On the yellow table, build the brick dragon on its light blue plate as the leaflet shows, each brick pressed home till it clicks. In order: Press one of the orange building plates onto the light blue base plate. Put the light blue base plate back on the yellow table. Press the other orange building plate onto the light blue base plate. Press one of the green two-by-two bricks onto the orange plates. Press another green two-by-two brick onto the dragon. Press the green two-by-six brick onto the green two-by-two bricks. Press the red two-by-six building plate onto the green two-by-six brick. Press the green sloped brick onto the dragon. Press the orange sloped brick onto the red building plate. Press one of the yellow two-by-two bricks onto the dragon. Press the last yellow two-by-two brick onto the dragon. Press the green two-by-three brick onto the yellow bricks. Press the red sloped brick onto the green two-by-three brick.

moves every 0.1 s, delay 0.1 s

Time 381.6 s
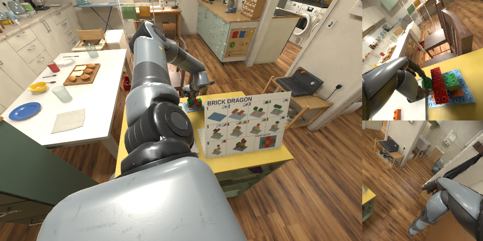C549 R636546271500600501594500533096t517487622i529606623m506607625r482607621e599539183 L513642424500600500556500417014t516475623i525434625m506455564r486458557e476538358 E571549

L501500501500502500500
L502500501500504500500
hold
L500501500
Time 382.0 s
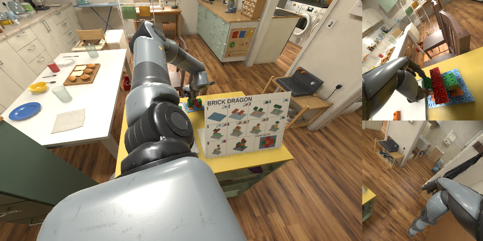C549 R636546271500600501594500533096t517487622i529606623m506607625r482607621e599539183 L513642425500600500553500415014t516475623i525434625m506455564r486458557e476538357 E571549

L500502500
L500504500
hold
hold
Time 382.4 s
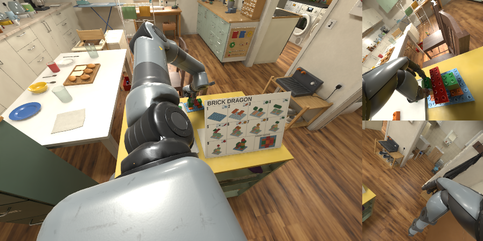C549 R636546271500600501594500533096t517487622i529606623m506607625r482607621e599539184 L513642425500600501553501415014t516475623i525434625m506455564r486458557e476538358 E571549

hold
L499506500
L499508500
L499512500
L500515500
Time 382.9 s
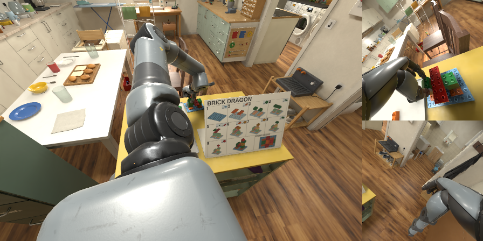C549 R636546271500600501594500533096t517487622i529606623m506607625r482607621e599539184 L513643425500600501553501415014t516475623i525434625m506455564r486458557e476538358 E571549

L500514499t504472490
hold
L500514500
hold
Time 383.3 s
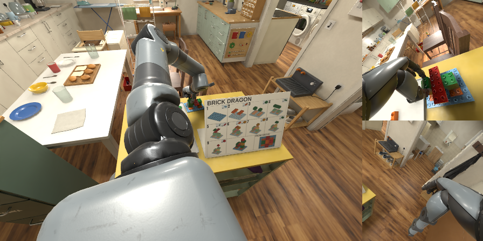C549 R636546271500600501594499533096t517487622i529606623m506607625r482607621e599539185 L513644426501600502553501415013t515475623i525435624m506455564r486458557e477539359 E571549

L500512499t504478494i498521492
L500505499t501492499i499507499
L500499500500500500500t500501500i500499500
L500498501t500501500i500499500
L500496500t500501500i500498500
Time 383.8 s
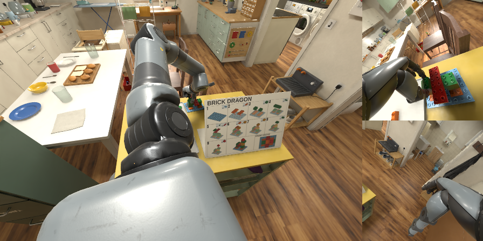C549 R636546271500600501594500533096t517487622i529606623m506607625r482607621e599539183 L513643425500600501553501415015t514476623i525434625m506455564r486458557e476538358 E571549

L500490499t501501500i500498500
L498483498t501505500i500495500m500500502r500501501
L490482493t502506500i501493500m500501505r500501505
L480485486500498500500m500500506r500502506
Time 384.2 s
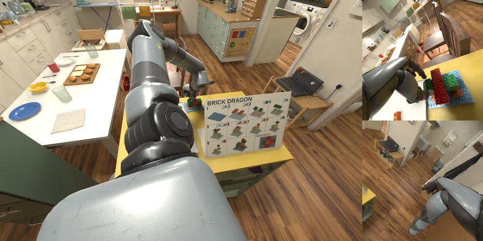C549 R636546271500600501594500533096t517487622i529606623m506607625r482607621e599539183 L513640425500600502553501415019t515478623i526430625m506455564r487458557e474536357 E571549

L468493478499497500500m500500506r500502506
L460500473499496500500m500500506r500501505
L457506470499495500500
L457509470499495500500
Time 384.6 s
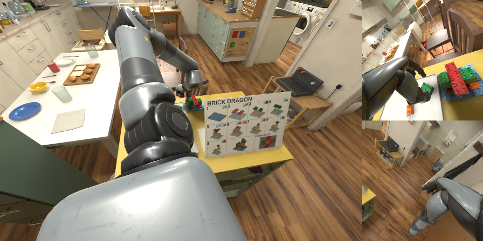C549 R636546271500600501594500533096t517487622i529606623m506607625r482607621e599539183 L500636416500600502556501417027t516483623i526425625m506456572r487460564e465528352 E571549

L459511471499495500500t501500501m500500501
L463513473499495500500m500500501r500500501
L468514478499495501500e492497495
L476515483499496501500
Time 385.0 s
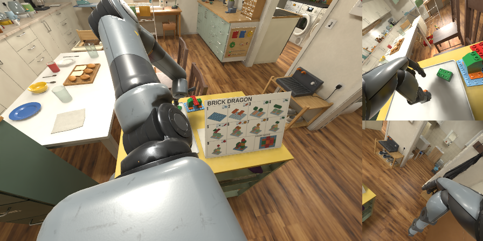C549 R636546271500600501594500533096t517487622i529606623m506607625r482607621e599539183 L483641404501600501562500422027t517483624i526425625m506456574r487460566e460523348 E571549

L486514490499497500500
L492513495
L498507498
L500502499
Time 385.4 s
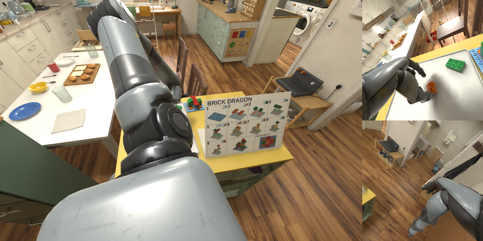C549 R636546271500600501594500533096t517487622i529606623m506607625r482607621e599539183 L476647399500600500566500425027t517483624i526425625m506456575r487460567e460524348 E571549

hold
hold
L499504499500499500500
L499508499
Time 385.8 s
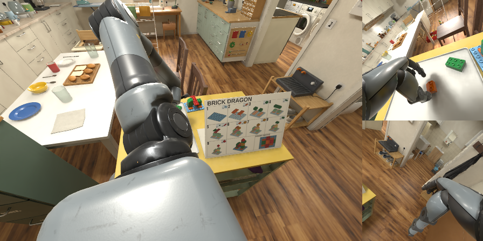C549 R636546271500600501594500533096t517487622i529606623m506607625r482607621e599539183 L476647398500600500566500425027t517483624i526425625m506456575r487460567e460524348 E571549

L500511499
L501513500
L500513500
L500510499
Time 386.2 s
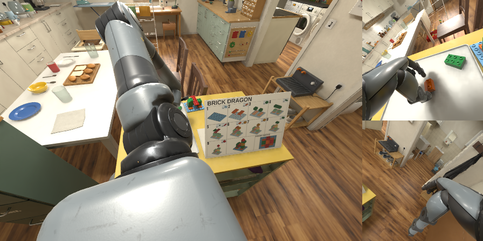C549 R636546271500600501594500533096t517487622i529606623m506607625r482607621e599539183 L475652398500600500567500425027t517483624i526425625m506456575r487460567e462527350 E571549

L500506500
L500503500
hold
hold
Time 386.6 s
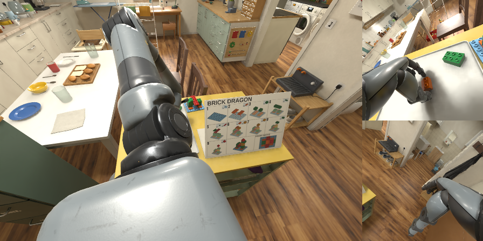C549 R636546271500600501594500533096t517487622i529606623m506607625r482607621e599539183 L476655398500600500567500425027t517483624i526425625m506456575r487460567e464529352 E571549

hold
Lt500494500i500505500
Lt500488500i499511500
Lt500488500i499512500
Lt500494500i499506500
Lt501490497i499509497m500500499r500500499
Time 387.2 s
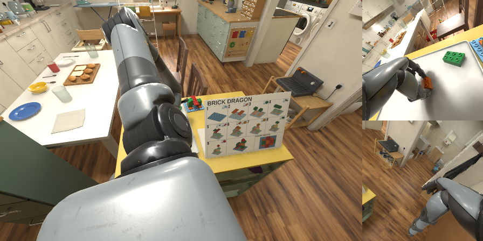C549 R636546271500600501594500533096t517487622i529606623m506607625r482607621e599539183 L476655398500600500567500425016t517476624i525432625m506456575r487460567e464529352 E571549

Lt502479493i498519492m500500497r500500497
Lt504472490i498526489
Lm500500497r500500497
L500496500t506472490i498527489m500500497r500500497
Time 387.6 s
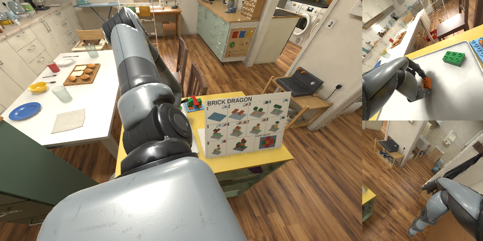C549 R636546271500600501594500533096t517487622i529606623m506607625r482607621e599539183 L476655398500600500567500425013t515474623i525433624m506456572r487460564e464529352 E571549

L501489502m500500497r500500497
L505482509500501500500m500500497r500500497
L512480519500502500500
L519479528500503500500m500500497r500500497
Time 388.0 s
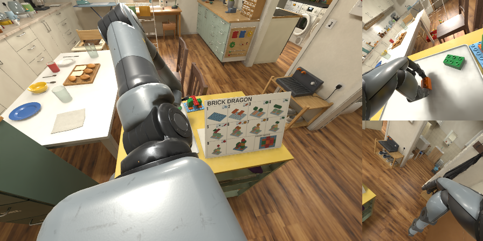C549 R636546271500600501594500533096t517487622i529606623m506607625r482607621e599539183 L477651400500600500566500425012t514473623i525433624m506456569r487460561e462527350 E571549

L528480534500503500500
L534481536500503500500
L539482534500504500500t508473491m500500497r500499499
L542483530501504500500
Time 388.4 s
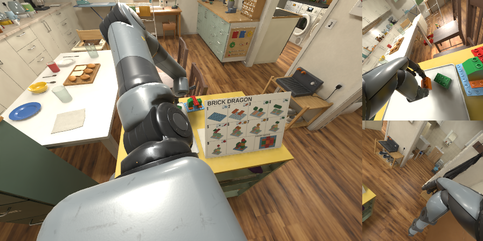C549 R636546271500600501594500533096t517487622i529606623m506607625r482607621e599539183 L488642413500600500563500422012t514473623i525433624m506456566r487460558e464528351 E571549

L545484525501504500500
L547486520501504500500m500499499r500499499
L548488515501504500500
L544494509500503500500
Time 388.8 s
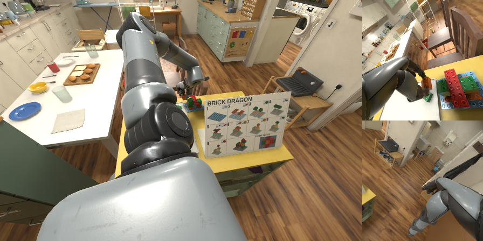C549 R636546271500600501594500533096t517487622i529606623m506607625r482607621e599539183 L506635425500600500558500419013t515473623i525433624m506456563r487459557e471533355 E571549

L536502505500503500500
L524508502501503500500
L510511500
L501510499
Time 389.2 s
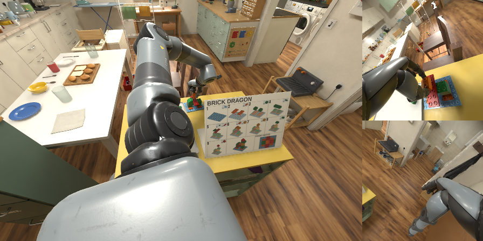C549 R636546271500600501594500533096t517487622i529606623m506607625r482607621e599539183 L522635427499600500554500416013t515473623i525433624m506455563r487458557e479539358 E571549

L499505500500501500500
L500501500
hold
hold
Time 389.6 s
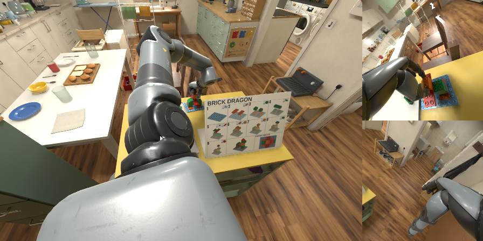C549 R636546271500600501594500533096t517487622i529606623m506607625r482607621e599539183 L523638427499600500553500415013t515473623i525433624m506455563r487458557e480540359 E571549

L498502499500499500500
L497505498500498500500
L497506498
L497505499e503499500
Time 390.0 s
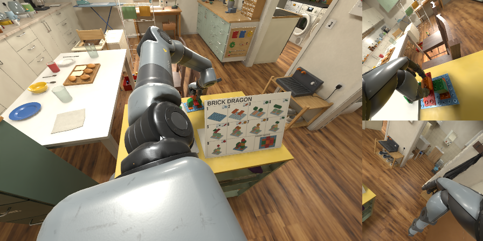C549 R636546271500600501594500533096t517487622i529606623m506607625r482607621e599539183 L522639427500600500555500416013t515473623i525433624m506455563r487458557e480541359 E571549

L498503499
L499501499
L498503499
L499504500
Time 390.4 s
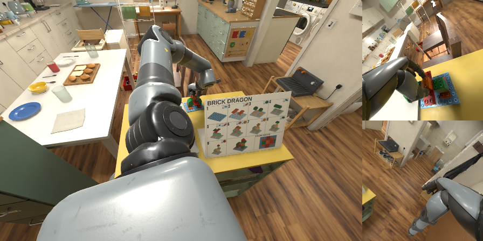C549 R636546271500600501594500533096t517487622i529606623m506607625r482607621e599539183 L521641427500600500555500416013t515473623i525433624m506455563r487458557e481540359 E571549

Lt508472490r500499500
L500504500
hold
hold
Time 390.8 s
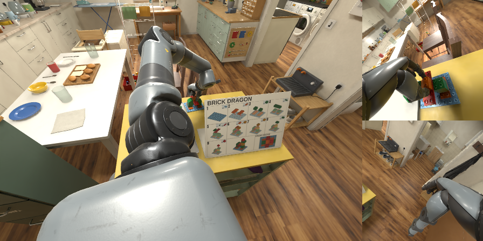C549 R636546271500600501594500533096t517487622i529606623m506607625r482607621e599539184 L521641427500600500555500416013t516473623i525433624m506455563r486457557e481540359 E571549

L500506500
L500509500
L499513500
L499515500
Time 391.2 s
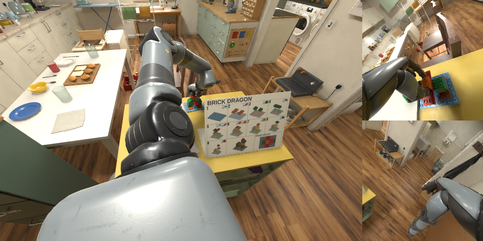C549 R636546271500600501594500533096t517487622i529606623m506607625r482607621e599539184 L521642427500600500555500416013t516473623i525433624m506455563r486457557e482541360 E571549

L499515500t504472490
hold
hold
L499515500
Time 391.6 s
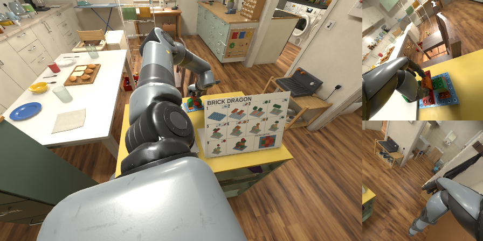C549 R636546271500600501594499533096t517487622i529606623m506607625r482607621e599539185 L521642428501600501555500417013t515473623i525433624m506455563r486457557e482542360 E571549

hold
L499518500
L499520500
L499521500
L499522500
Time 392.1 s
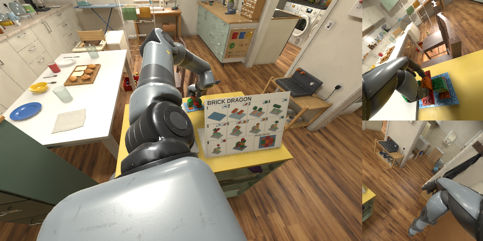C549 R636546271500600501594499533096t517487622i529606623m506607625r482607621e599539186 L521642429501600501555500417013t515473623i525433624m506455563r486457557e482542361 E571549

hold
hold
L499509500499500501500t502486497i499514496
L500498500500500500500t500499500i500501500
L500496501t500501500i500499500
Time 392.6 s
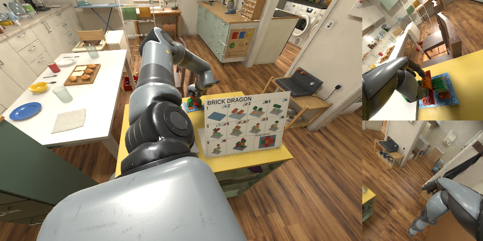C549 R636546271500600501594499533096t517487622i529606623m506607625r482607621e599539184 L521642428502600501556500417014t514474623i525433624m506455563r486457557e482541360 E571549

L500495500t501501500i500498500
L500488498t501501500i500498500
L498481497500499500500t500502500i500498500
L486482494500494500500t501508500i501494500m500501504r500501504
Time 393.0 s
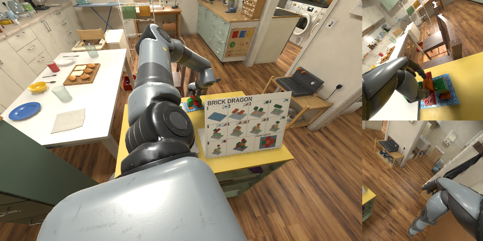C549 R636546271500600501594500533096t517487622i529606623m506607625r482607621e599539184 L521638427502600501556500417017t515476623i526430625m506455563r486457557e480539358 E571549

L472488490500488500500i500495500m500502507r500502506
L460494483500481500500t502505500m500501508r500502507
L453498477499475501500m500500507r500501505
L452500472499472501500r500500504
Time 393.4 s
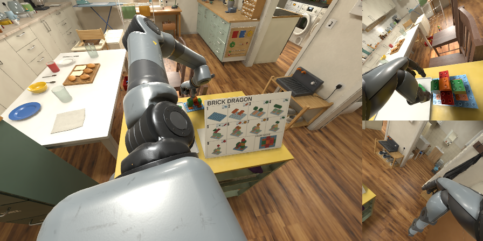C549 R636546271500600501594500533096t517487622i529606623m506607625r482607621e599539183 L508634421501600502572500431026t516482623i526425625m506457571r487459563e473534356 E571549

L453502468499470500500m500500503
L455504466499470500500r500500502
L457505463499471501500
L460505460499471501500
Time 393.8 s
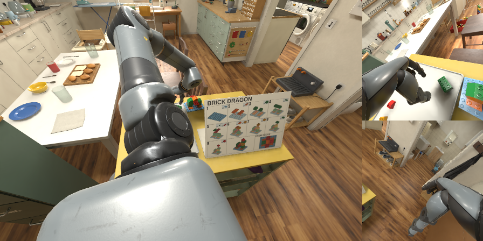C549 R636546271500600501594500533096t517487622i529606623m506607625r482607621e599539184 L488635407501600502595500468026t517483623i526425625m506456574r487459566e466529353 E571549

L463505458499471500500
L466506455499471500500
L469506452499471500500
L473507451499471500500e487493491
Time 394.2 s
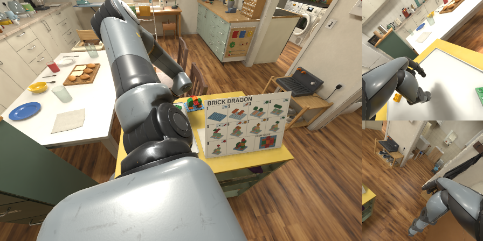C549 R636546271500600501594500533096t517487622i529606623m506607625r482607621e599539183 L473637388500600502599500510026t517483623i526425625m506456574r487460567e461524349 E571549

L477507450499471500500
L481508448499471500500
L482508446499470500500
L487509447499470499500
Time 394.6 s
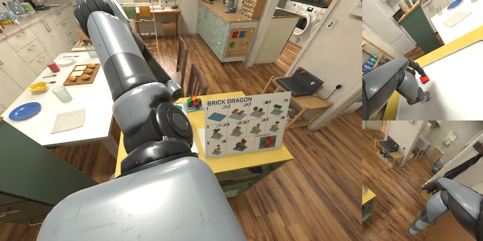C549 R636546271500600501594500533096t517487622i529606623m506607625r482607621e599539183 L464640366499600501586500551026t517483623i526425625m506456574r487460567e456521344 E571549

L491509449499471499500
L494509456499472500500
L496510465499473500500
L499511477499480499500e497504500
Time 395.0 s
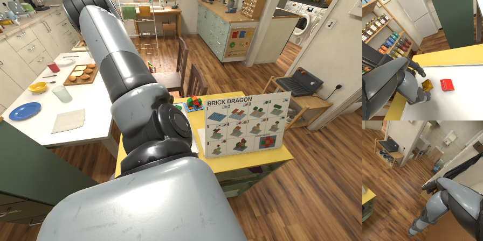C549 R636546271500600501594500533096t517487622i529606623m506607625r482607621e599539183 L460644346499600500557500582026t517483623i526425625m506456574r487460567e453518342 E571549

L500511487500488499500
L500507495
L500502499500498500500
L500500500
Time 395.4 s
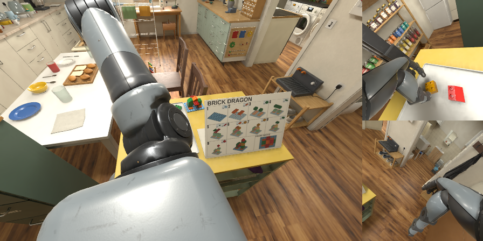C549 R636546271500600501594500533096t517487622i529606623m506607625r482607621e599539183 L460648341500600500544500590026t517483623i526425625m506456574r487460567e453520342 E571549

hold
L500501500
L501504501
L501509501
L501512500
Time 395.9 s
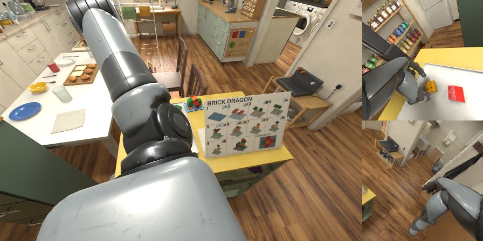C549 R636546271500600501594500533096t517487622i529606623m506607625r482607621e599539183 L461649342500600500543500590026t517483623i526425625m506456574r487460567e453520343 E571549

L501513500
L500512500500499500500
L499510500
L499506499
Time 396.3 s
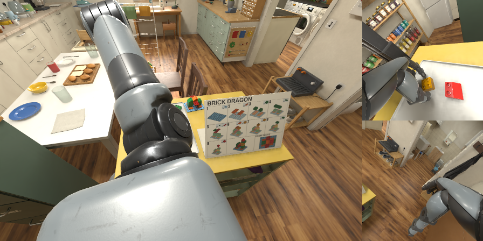C549 R636546271500600501594500533096t517487622i529606623m506607625r482607621e599539183 L461654342500600500543500590026t517483623i526425625m506456574r487460567e456524346 E571549

L500503500
L500501500
hold
hold
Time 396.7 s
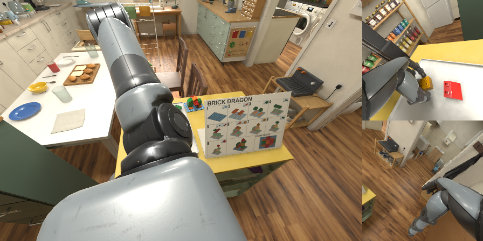C549 R636546271500600501594500533096t517487622i529606623m506607625r482607621e599539183 L461656342500600500542500591026t517483623i526425625m506456574r487460567e457526348 E571549

Lt500495500i499505500
Lt500489500i499510500
Lt500489500i499511500
Lt500490500i499511500
Lt501498499i500504498
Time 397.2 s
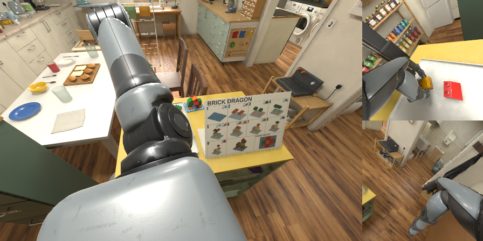C549 R636546271500600501594500533096t517487622i529606623m506607625r482607621e599539183 L461656342500600500542500591015t516475624i525432625m506456574r487460567e457526348 E571549

Lt502487496i499514495m500500498r500500497
Lt503476492i498523490m500500497
Lt504473491i498525490r500500497
L500496500500501500500t505473491i498526489m500500497r500500497
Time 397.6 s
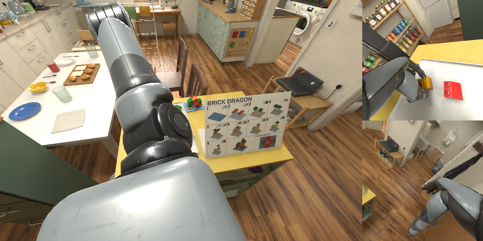C549 R636546271500600501594500533096t517487622i529606623m506607625r482607621e599539183 L461656342500600500542500591013t515474623i525434624m506456572r487459564e457525348 E571549

L500488500500502500500m500500497r500500497
L503478503500505500500m500500497r500500497
L507470507499511500500m500500497r500500497
L512465514500517500500
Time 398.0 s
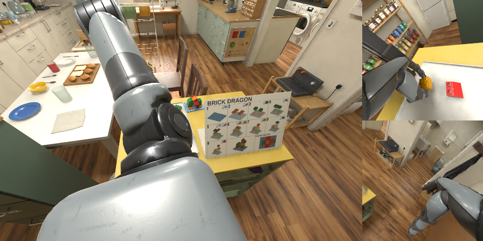C549 R636546271500600501594500533096t517487622i529606623m506607625r482607621e599539183 L462649343500600500548500588013t514474623i525434624m506456569r487459561e455522345 E571549

L518463523500521500500m500500497r500499497
L524464530500523500500
L527468535500524501500m500500497
L529473537500524501500m500499498r500499499
